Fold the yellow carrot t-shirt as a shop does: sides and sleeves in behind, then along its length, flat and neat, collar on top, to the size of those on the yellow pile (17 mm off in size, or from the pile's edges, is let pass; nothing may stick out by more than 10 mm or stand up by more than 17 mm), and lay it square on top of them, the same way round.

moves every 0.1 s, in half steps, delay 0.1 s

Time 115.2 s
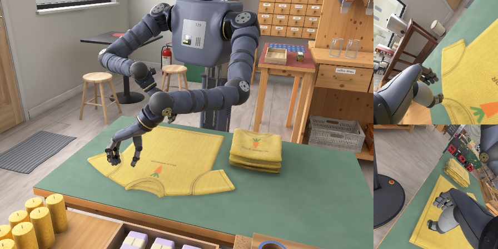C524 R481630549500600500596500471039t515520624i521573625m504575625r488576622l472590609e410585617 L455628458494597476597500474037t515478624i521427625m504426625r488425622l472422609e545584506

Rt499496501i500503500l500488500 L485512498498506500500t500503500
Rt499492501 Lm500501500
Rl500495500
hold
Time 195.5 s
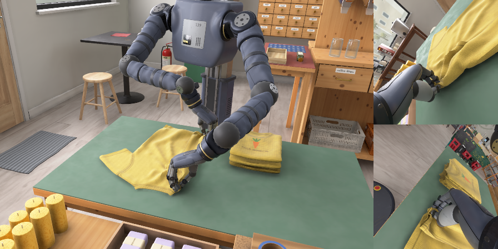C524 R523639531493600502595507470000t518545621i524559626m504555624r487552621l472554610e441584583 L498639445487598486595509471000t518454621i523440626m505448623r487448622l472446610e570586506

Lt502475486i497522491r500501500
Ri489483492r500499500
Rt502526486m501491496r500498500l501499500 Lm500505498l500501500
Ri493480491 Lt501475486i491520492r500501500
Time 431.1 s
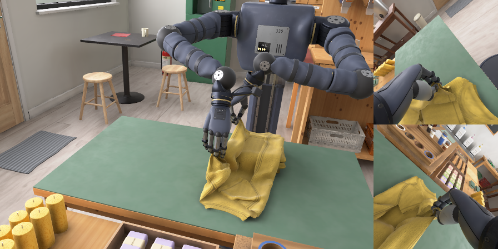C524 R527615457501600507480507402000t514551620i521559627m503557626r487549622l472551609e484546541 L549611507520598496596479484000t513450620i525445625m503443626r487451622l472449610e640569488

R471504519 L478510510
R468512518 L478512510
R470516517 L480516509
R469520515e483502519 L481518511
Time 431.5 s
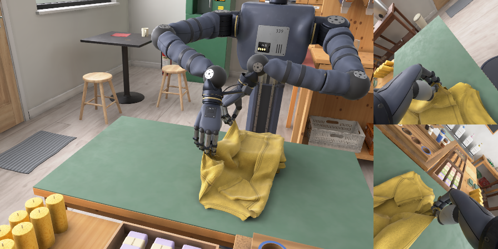C524 R522615460501600507480507402000t514551620i521559627m503557626r487549622l472551609e479547546 L545612509520598496596479484000t513450620i525445625m503443626r487451622l472449610e635570489

R471520514e486500515 L482516509
R482512510 L487510507
R493504505
hold
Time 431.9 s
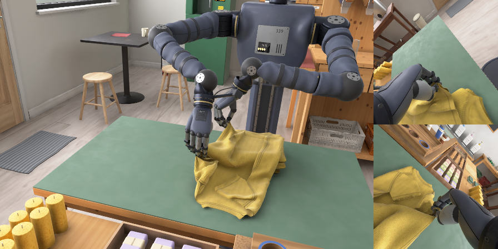C524 R515620464502600507480507402000t514551620i521559627m503557626r487549622l472551609e476547550 L541616511520598496596479484000t513450620i525445625m503443626r487451622l472449610e631571490

R502500499
R502500499
hold
hold
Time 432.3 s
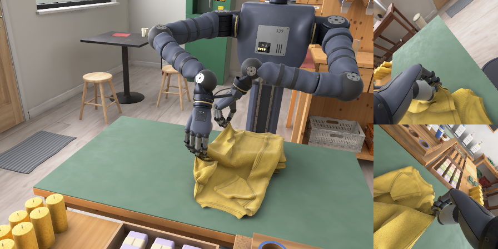C524 R515620464501600507480507402000t514551620i521559627m503557626r487549622l472551609e476548550 L541616511520598496597479484000t513450620i525445625m503443626r487451622l472449610e631572490

R502500499
hold
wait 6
R502498499 L502500499
R503498497500498500500 L503500497500498500500 B500500498
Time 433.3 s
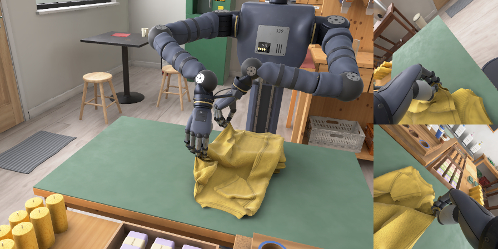C524 R515620464501600507480507402000t514551620i521559627m503557626r487549622l472551609e476548549 L541616511520598496597479484000t513450620i525445625m503443626r487451622l472449610e631572490

R505500496 B500500495
R507500495 L504498499 B500500491
R509500495500498500500 L506500498500498500500 B500500489
R512500493 L509500495 B500500487
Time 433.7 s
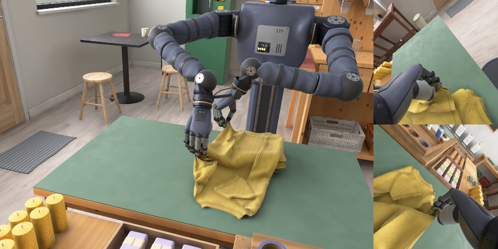C524 R515620464501600507480507402000t514551620i521559627m503557626r487549622l472551609e476548550 L540616511520598496596479483000t513450620i525445625m503443626r487451622l472449610e631572490

R520500490500496500500 L512500493500496500500 B500500485
R525498486500494500500 L515498490500494500500 B500500483
R526500485500494500500 L519500488500494500500 B500500481
R529500481500494500500 L521500487500494500500 B500500480
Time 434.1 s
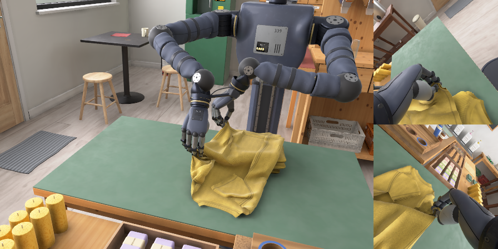C524 R513620465502600507478507403000t514551620i521559627m503557626r487549622l472551609e476548553 L539616512520598496596479482000t513450620i525445625m503443626r487451622l472449610e629572488

R532500479500492500500 L520500487500494500500 B500500479
R538500478500492500500 L524500485500492500500 B500500478
R540500477500492500500 L525500483500492500500 B500500477
R541500475498492501500e527498469 L527500482500492500500 B500500477
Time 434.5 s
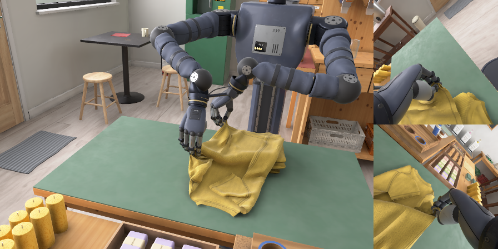C524 R511620466502600507477507403000t514551620i521559627m503557626r487549622l472551609e478549556 L538616513520598496596480481000t513450620i525445625m503443626r487451622l472449610e627572485

R541498474498492501500 L527500482500492500500 B500500477
R540498474500492500500 L527500483500490500500 B500500477
R543498474500490500500 L529498482499490498500 B500500477
R543500475500490500500 L527500482499492498500 B500500478
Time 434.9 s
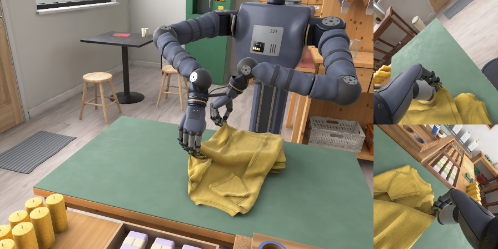C524 R510620467501600507477507403000t514551620i521559627m503557626r487549622l472551609e481549558 L538616513520598496596480481000t513450620i525445625m503443626r487451622l472449610e625572482

R541500475500492500500 L526500482500492500500 B500500480
R541500474500492500500 L526500481500492500500 B500500481
R540500476500492500500 L525500484500492500500 B500500483
R536500478499492498500e523498477 L523500487500492500500e527492494 B500500484
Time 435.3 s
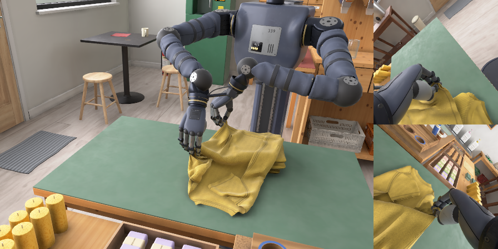C524 R511620466501600507477507403000t514551620i521559627m503557626r487549622l472551609e484551559 L538616513520598495596479481000t513450620i525445625m503443626r487451622l472449610e625572479

R532500480499494498500 L521500488500492500500 B500500487
R527498483498494501500 L518500487502494499500 B500500489
R527500486500494500500 L516500488502496499500 B500500492
R520498487500496500500 L514500489500496500500 B500500494
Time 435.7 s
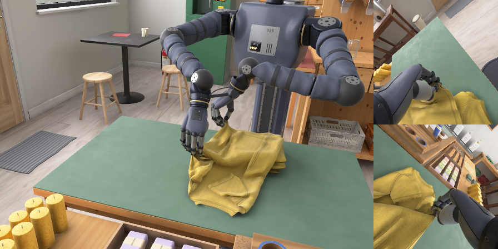C524 R513620465502600507478507403000t514551620i521559627m503557626r487549622l472551609e487551559 L539616512520598496596479482000t513450620i525445625m503443626r487451622l472449610e625571477

R517500490500496500500 L512500493500496500500 B500500497
R511500492 L509500496
R511500494500498500500 L506500498500498500500
R508498497 L503500498
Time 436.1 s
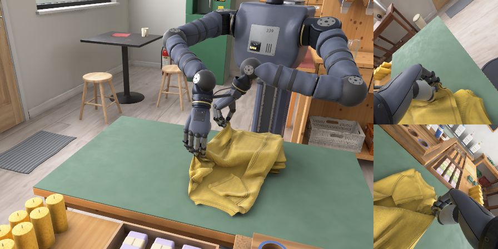C524 R515620464502600507480507402000t514551620i521559627m503557626r487549622l472551609e489552558 L540616511520598496596479483000t513450620i525445625m503443626r487451622l472449610e627571476

R503498498 L503498498
hold
R500500500
hold
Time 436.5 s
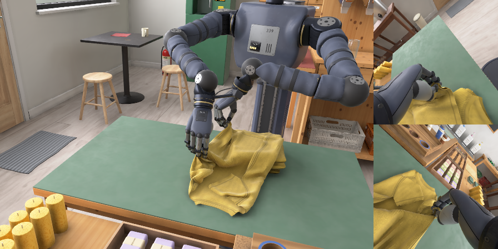C524 R516620463502600507480507402000t514551620i521559627m503557626r487549622l472551609e490552557 L541616511520598497597480484000t513450620i525445625m503443626r487451622l472449610e628571476

hold
R488510507 L491506504
R474522512500498500500 L482510509501500502500
R466526515 L476512511
R468524514497498500500 L474512512500500503500
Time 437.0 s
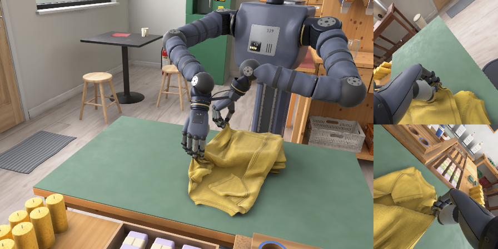C524 R513622464501600507481507402000t514551620i521559627m503557626r487549622l472551609e489553559 L539617512520598497597480484000t513450620i525445625m503443626r487451622l472449610e626571476

R468522514497498500500 L475512514
R470518513498496501500 L477512513500500503500
R470516513 L474512512
R470516513498498501500 L474510515500500503500
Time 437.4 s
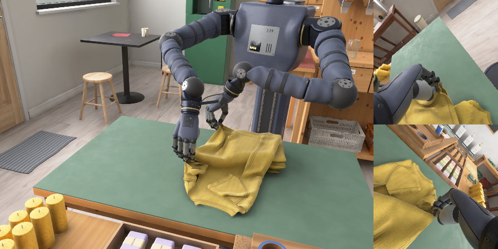C524 R505627468501600506483506402000t514551620i521559627m503557626r487549622l472551609e485556563 L533620514518598497597482484000t513450620i525445625m503443626r487451622l472449610e621574478

R467514513497496500500 L474510515501498504500
R470510513497496500500 L472510516502498506500
R470510513497496500500e485498516 L470508517500498507500
R471510512496494501500 L470508520500498507500
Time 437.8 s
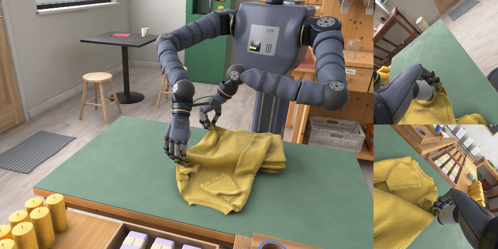C524 R499630470501600504485504401000t514551620i521559627m503557626r487549622l472551609e482557567 L527622518515599498598485485000t513450620i525445625m503443626r487451622l472449610e616576480

R467508513 L472508519502498506500
R467508513497496500500 L470508520501498504500
R468506511497496500500 L470508520499496506500
R471506512496496501500 L472510519500496507500
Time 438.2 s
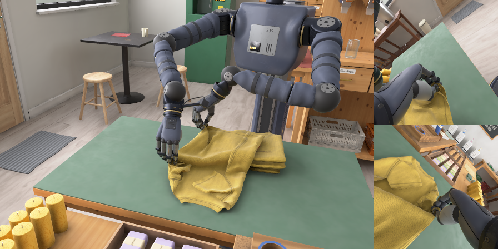C524 R492632472500600501488501401000t514551620i521559627m503557626r487549622l472551609e479558571 L521624522512599499598488486000t513450620i525445625m503443626r487451622l472449610e611579483

R472504509498496501500 L473508518500498507500
R472504509500496500500 L476508518500498507500
R472502509500496500500 L476508518500498507500
R472502509500496500500 L476508518501498504500
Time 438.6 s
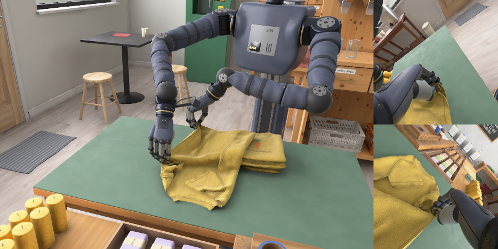C524 R486633474500600500492500400000t514551620i521559627m503557626r487549622l472551609e477559574 L515626526507600499599493488000t513450620i525445625m503443626r487451622l472449610e607582486

R474502509500496500500 L475508517501498504500
R476504508500496500500 L476508515500498507500
R476502508 L478508517500498507500
R478500507500498500500 L482508516502498506500e487504510
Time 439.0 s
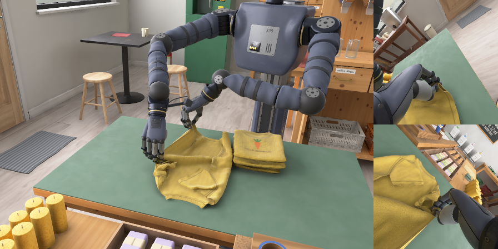C524 R480634476500600500494500400000t514551620i521559627m503557626r487549622l472551609e475559576 L509628529503600500599497490000t513450620i525445625m503443626r487451622l472449610e603584489

R485500504500498500500 L487504510501498504500
hold
hold
L503500500
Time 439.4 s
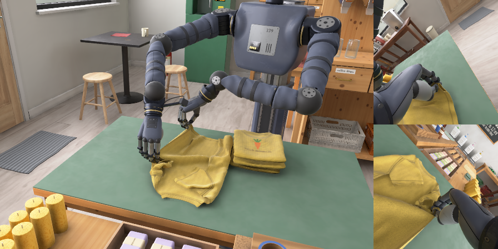C524 R477634477500600500496500400000t514551620i521559627m503557626r487549622l472551609e475560577 L506629531500600500600500491000t513450620i525445625m503443626r487450622l472449610e601585491

hold
hold
hold
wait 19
R489500506500498500500 L492502506
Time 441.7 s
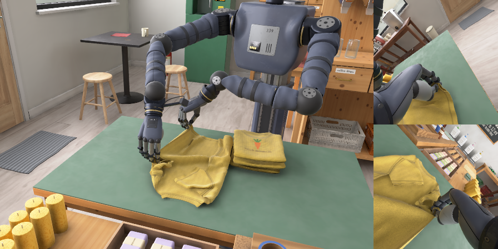C524 R477634477500600500496500400000t514551620i521559627m503557626r487549622l472551609e475560577 L506629531500600500600500491000t513450620i525445625m503443626r487450622l472449610e602585491

R479500508498498501500 L481506512500498500500
R472502509497498500500 L476508515
R472502509497498500500 L476506518500498500500
R472502509e494498509 L478506517
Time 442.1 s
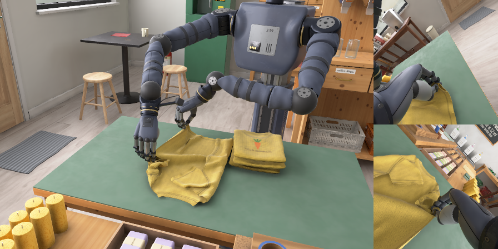C524 R474634478500600499497499400000t514551620i521559627m503557626r487549622l472551609e474561579 L503630533500600500600500492000t513450620i525445625m503443626r487450622l472449610e598586493

R476500508498498501500 L478506517500498500500
R476500508 L476506515
R474500509499498498500 L475506517500498500500
R472502509497498500500 L476506518500498500500
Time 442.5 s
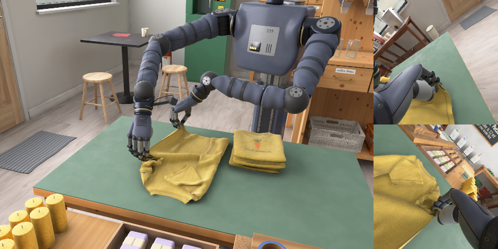C524 R467634480499600498498498400000t514551620i521559627m503557626r487549622l472551609e473561581 L497632537500600500600500493000t513450620i525445625m503443626r487449622l472449610e593586497

R472502509497498500500 L476506518500498500500
R473500508497496500500 L475506517500498500500
R473500508 L474506519
R474500509497498500500 L474506519498498501500e472486513
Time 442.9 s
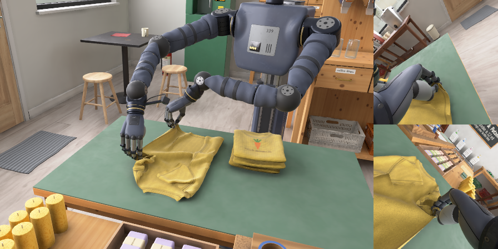C524 R461635482500600496500496400000t514551620i521559627m504557626r487549622l472551609e472563583 L492633541501600500600499494000t513450620i525445625m503443626r487449623l472449610e588587501

R473500511497498500500 L474506519498496501500e470476507
R472500509497496500500 L473506518e472482513
R470500507 L474508519
R470500507497498500500m501488494 L474506519501498502500
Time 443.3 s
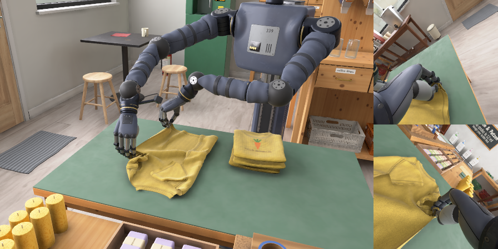C524 R455635484500600494502494400000t514551620i521559627m504557626r487549622l472551609e472564584 L486635544500600499600500496000t513450620i525445625m503443626r486448623l472449610e581583504

R472500509496496501500 L474506519
R472500509 L473504521500498500500r502507497
R473500508497498500500 L474504519500498500500
R484498505 L485502514
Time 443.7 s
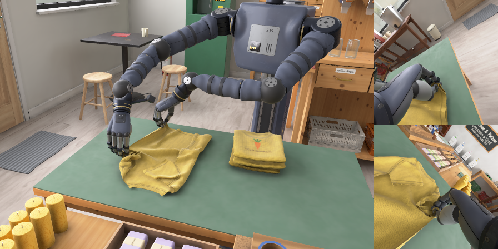C524 R449635486500600492504492400000t514551620i521559627m503557626r487549622l472551609e473566585 L480636548500600500600500497000t513450620i525445625m503443626r487448623l472449610e576583510

L495502506r501507497
hold
hold
R499498496 Lr502506497
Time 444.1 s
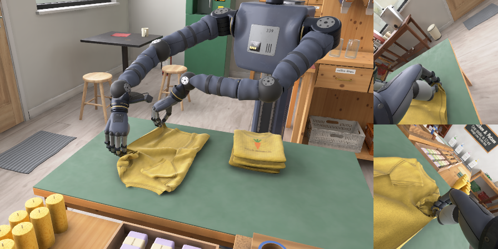C524 R448635487501600491504491400000t514551620i521559627m503557626r487549622l472551609e473567585 L478636549500600499600500497000t513450620i525445625m503443626r486449623l472449610e575583512

L502500503r502505497
R500498497 Lr502506497
hold
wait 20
R494500499
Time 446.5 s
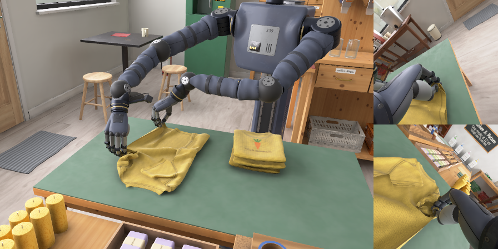C524 R448635487501600491504491400000t514551620i521559627m503557626r487549622l472551609e473567585 L478636549500600499600500497000t513450620i525445625m503443626r488449622l472449610e575583512

R488502501
R487502500
R492500499
R496500498t504515492i499481492m501491495r500502500l500502500
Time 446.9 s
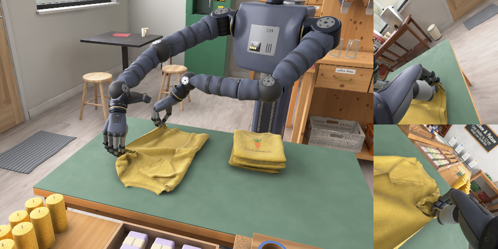C524 R446636487501600491504491400000t514551620i521559627m503557626r487549622l472551609e474568584 L478636549500600499600500497000t513450620i525445625m503443626r488448622l472449610e575583512

R496498498t502498501i500492497m501497498r500507500l500507500
Rt501485504i499500499m501503499r500510500l500509500
Rt500483504i498502499m501504499r500508499l500506500
R500498497t499487502m500505500r500505500l500506500
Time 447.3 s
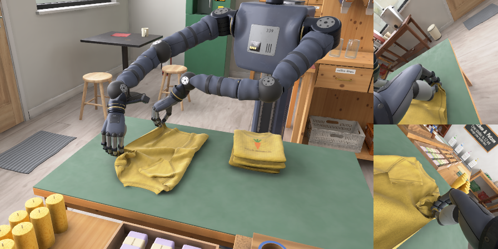C524 R445636488501600491504491400000t516543623i522557626m504556625r487555622l472557609e474568584 L478636549500600499600500497000t513450620i525445625m503443626r488449622l472449610e575583512

Rt499494501m500502500
Rt500499500
Rt500499500i500503500m500502500r500503500l500503500
hold
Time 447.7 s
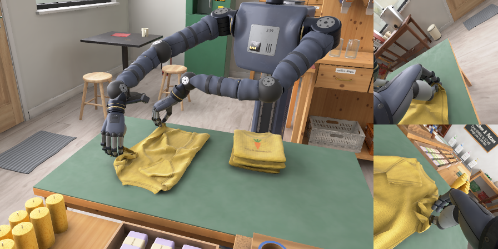C524 R445636487501600491504491400013t515532625i521560626m504560625r487560622l472563609e474568583 L479636549500600500600500497000t513450620i525445625m503443626r488453620l473449610e575583512

R498500501t500499500
hold
Rt500497500i500503500m500503500r500503500l500503500
R501498502
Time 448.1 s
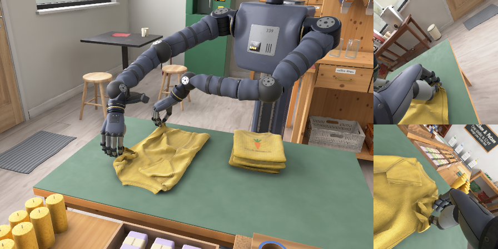C524 R444636487501600491504491400017t515531625i521563626m504562625r487563622l472565609e474568583 L479636549500600500600500498000t513450620i525445625m503443626r488453620l473449610e575583512

hold
hold
Rt500497500i500503500m500503500r500503500l500503500
hold
R500498500
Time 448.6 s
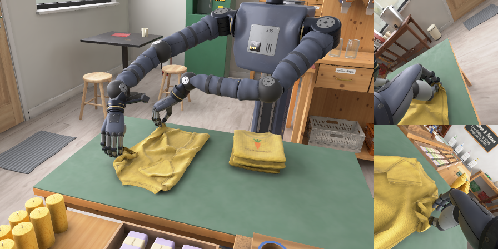C524 R444636488501600491504491400023t515528625i521566626m504566625r487566622l472568609e474568584 L479636549500600500600500498000t513450620i525445625m503443626r488453620l473449610e575583512

Rm500501500
R500496500t500499500m500501500r500501500l500501500
R500486500
R500474500i500501500m500501500r500501500l500501500
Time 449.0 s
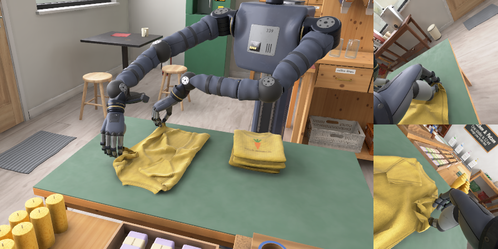C524 R444635487501600491504491400028t515526625i521568626m504568625r487569622l472570609e474568584 L479636549500600500600500498000t513450620i525445625m503443626r488453620l473449610e575583512

R499464498
R500460497e486472505
R505462496500496500500
R508466494500494500500
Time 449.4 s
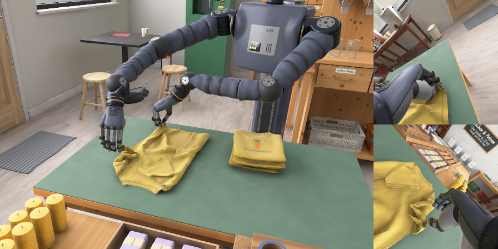C524 R444629487501600491504491400029t514525624i521569626m504569625r487570622l472571609e471563585 L479636549500600500600500498000t513450620i525445625m503443626r488453620l473449610e575583512

R514470492500492500500
R520472490500492500500
R525474486500492500500
R528478484500492500500
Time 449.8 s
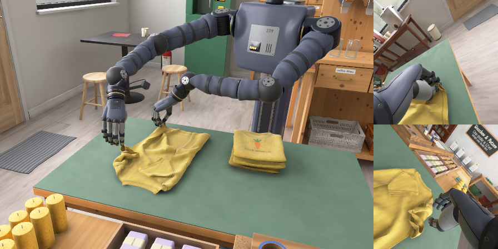C524 R447622485501600491510491401029t514525624i521569626m504569625r487570622l472571609e470560585 L479636549500600500600500498000t513450620i525445625m503443626r488453620l473449610e575583512

R520486490
hold
R500500500
hold
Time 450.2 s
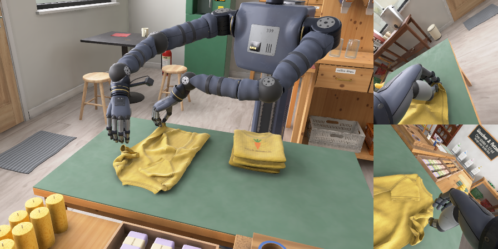C524 R451619483501600491513491401029t514525624i521569626m504569625r487570622l472571609e470559584 L479636549500600500600500498000t513450620i525445625m503443626r488453620l473449610e575583512

hold
hold
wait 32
R510512513504514499500
R520524523507528500500
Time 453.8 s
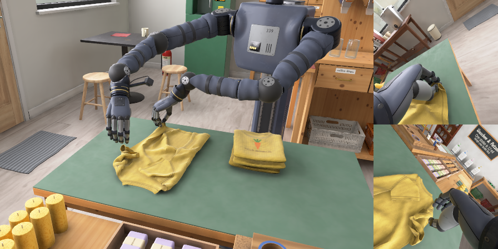C524 R451619483501600491513491401029t514525624i521569626m504569625r487570622l472571609e471559584 L479636549500600500600500498000t513450620i525445625m503443626r488453620l473449610e575583512

R522528526508532501500
R521526522507532500500
R518528517507532500500e494480505
R513528510507530500500e499484496
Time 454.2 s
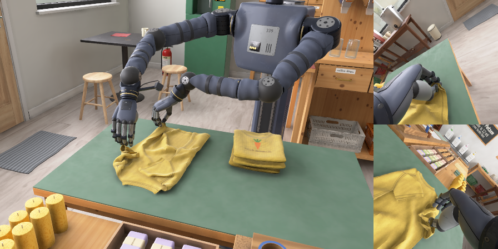C524 R455624488500600496494496400029t514525624i521569626m504569625r487570622l472571609e467556590 L478636549500600500600500498000t513450620i525445625m503443626r488453620l473449610e575583512

R508528504504520499500
R504530502
R502532503
R501532502
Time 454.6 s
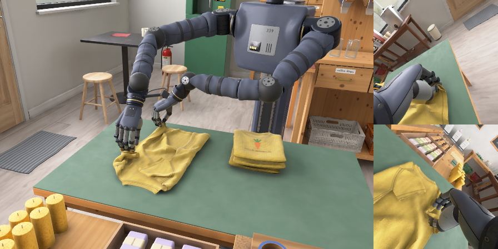C524 R457631490500600500477500403029t514525624i521569626m504569625r487570622l472571609e468556589 L479636549500600500600500498000t513450620i525445625m503443626r488453620l473449610e575583512

R503524500
R503516500
R500508500
R500502500
